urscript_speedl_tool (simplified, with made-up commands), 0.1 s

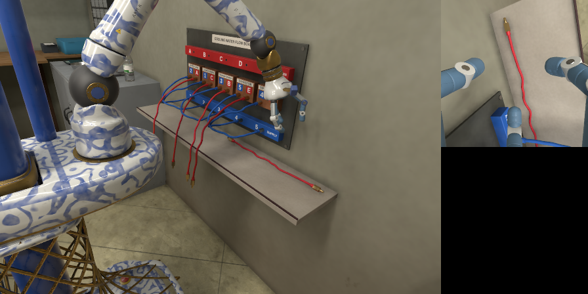R 229 305 784, 42 91 -5, -90 42 15, 72, tips 0 -44 146, 39 22 146, -38 22 147. Base. Camera 1314, 2 46 89, 100 -4 0

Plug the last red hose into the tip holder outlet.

speedl(in_tool([-0.006, -0.019, 0.184, 0.01, 0.23, 0.41]), a=5)
rq_move(127)
set_thumb([0.000, 0.000, 0.000])
set_index([0.000, 0.000, 0.000])
set_middle([0.000, 0.000, 0.000])
set_base([0.000, 0.000, 0.00])
